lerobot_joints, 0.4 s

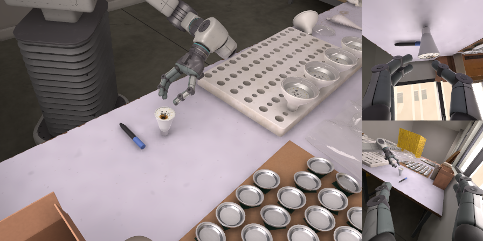R joints 25 27 -4 127 -93 58 -149, 511 -66 315, 41 91 -7, 85 -36 39, 126, tips 0 -75 146, 12 74 147, -12 74 147. L joints -10 46 41 98 -85 72 22, 521 518 119, 66 -46 -60, 65 75 14, 39, tips 0 28 145, 12 -28 146, -12 -28 146. Torso joints 160. Camera 1250 566 709, -73 -1 -68, -7 100 6
{"right_j1.pos": 25.1, "right_j2.pos": 27.4, "right_j3.pos": -3.6, "right_j4.pos": 126.5, "right_j5.pos": -92.5, "right_j6.pos": 58.1, "right_j7.pos": -148.6, "right_grip.pos": 100, "right_thumb_x.pos": 0.0, "right_thumb_y.pos": -74.9, "right_thumb_z.pos": 145.6, "right_index_x.pos": 11.5, "right_index_y.pos": 73.6, "right_index_z.pos": 146.7, "right_middle_x.pos": -11.5, "right_middle_y.pos": 73.6, "right_middle_z.pos": 146.7, "left_j1.pos": -9.6, "left_j2.pos": 46.1, "left_j3.pos": 41.4, "left_j4.pos": 98.3, "left_j5.pos": -84.6, "left_j6.pos": 72.4, "left_j7.pos": 22.3, "left_grip.pos": 31, "left_thumb_x.pos": 0.0, "left_thumb_y.pos": 27.5, "left_thumb_z.pos": 145.2, "left_index_x.pos": 11.5, "left_index_y.pos": -28.3, "left_index_z.pos": 146.5, "left_middle_x.pos": -11.5, "left_middle_y.pos": -27.9, "left_middle_z.pos": 146.3, "t1.pos": 160.3}

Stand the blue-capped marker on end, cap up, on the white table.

{"right_j1.pos": 25.0, "right_j2.pos": 27.4, "right_j3.pos": -3.5, "right_j4.pos": 126.6, "right_j5.pos": -92.5, "right_j6.pos": 58.2, "right_j7.pos": -148.5, "right_grip.pos": 100, "right_thumb_x.pos": 0.0, "right_thumb_y.pos": -74.9, "right_thumb_z.pos": 145.6, "right_index_x.pos": 11.5, "right_index_y.pos": 73.6, "right_index_z.pos": 146.8, "right_middle_x.pos": -11.5, "right_middle_y.pos": 73.6, "right_middle_z.pos": 146.8, "left_j1.pos": -3.3, "left_j2.pos": 57.1, "left_j3.pos": 32.9, "left_j4.pos": 94.3, "left_j5.pos": -82.7, "left_j6.pos": 77.6, "left_j7.pos": 13.6, "left_grip.pos": 23, "left_thumb_x.pos": 0.0, "left_thumb_y.pos": 20.2, "left_thumb_z.pos": 143.0, "left_index_x.pos": 11.5, "left_index_y.pos": -22.0, "left_index_z.pos": 145.2, "left_middle_x.pos": -11.5, "left_middle_y.pos": -22.7, "left_middle_z.pos": 145.1, "t1.pos": 160.4}
